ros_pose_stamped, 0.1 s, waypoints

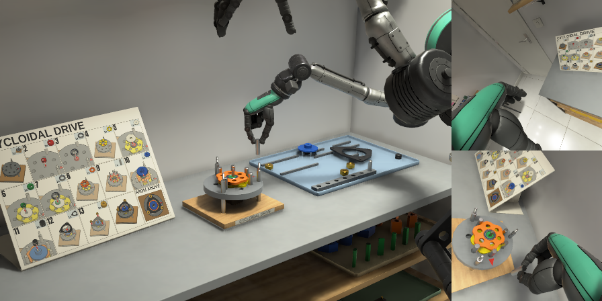R 491 -401 966, 0 -1 -100, 99 -12 0, 0, tips 16 36 124, 17 58 125, 7 45 63, -10 43 56, -22 42 51. L 540 188 1366, 0 1 -100, -100 0 0, 96, tips 15 12 123, 21 -106 124, 4 -106 125, -13 -107 122, -28 -104 102. Base. Camera 624 1385 1572, -2 -94 -34, -100 3 0
right_pose: {position: {x: 0.4906, y: -0.4006, z: 0.9665}, orientation: {x: 0.747, y: 0.664, z: -0.003, w: 0.004}}
right_gripper: {position: 0.0003}
right_thumb: {thumb_x: 0.0158, thumb_y: 0.0362, thumb_z: 0.1241}
right_index: {index_x: 0.0165, index_y: 0.0581, index_z: 0.1255}
right_middle: {middle_x: 0.0068, middle_y: 0.0449, middle_z: 0.0628}
right_ring: {ring_x: -0.0099, ring_y: 0.0428, ring_z: 0.0559}
right_little: {little_x: -0.0221, little_y: 0.0416, little_z: 0.0507}
left_pose: {position: {x: 0.5402, y: 0.1876, z: 1.3656}, orientation: {x: -0.707, y: 0.707, z: 0.002, w: 0.002}}
left_gripper: {position: 0.0960}
left_thumb: {thumb_x: 0.0151, thumb_y: 0.0120, thumb_z: 0.1231}
left_index: {index_x: 0.0211, index_y: -0.1057, index_z: 0.1242}
left_middle: {middle_x: 0.0040, middle_y: -0.1062, middle_z: 0.1253}
left_ring: {ring_x: -0.0125, ring_y: -0.1069, ring_z: 0.1215}
left_little: {little_x: -0.0281, little_y: -0.1044, little_z: 0.1022}
base: {forward: 0.0000, left: 0.0000, turn_left: 0.000}

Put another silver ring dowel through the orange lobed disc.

right_pose: {position: {x: 0.5665, y: -0.3398, z: 0.9611}, orientation: {x: 0.746, y: 0.666, z: 0.001, w: 0.009}}
right_gripper: {position: 0.0001}
right_thumb: {thumb_x: 0.0172, thumb_y: 0.0452, thumb_z: 0.1212}
right_index: {index_x: 0.0177, index_y: 0.0490, index_z: 0.1226}
right_middle: {middle_x: 0.0067, middle_y: 0.0449, middle_z: 0.0627}
right_ring: {ring_x: -0.0100, ring_y: 0.0426, ring_z: 0.0561}
right_little: {little_x: -0.0217, little_y: 0.0416, little_z: 0.0506}
left_pose: {position: {x: 0.5402, y: 0.1880, z: 1.3658}, orientation: {x: -0.707, y: 0.707, z: 0.000, w: 0.000}}
base: {forward: 0.0001, left: -0.0002, turn_left: 0.001}
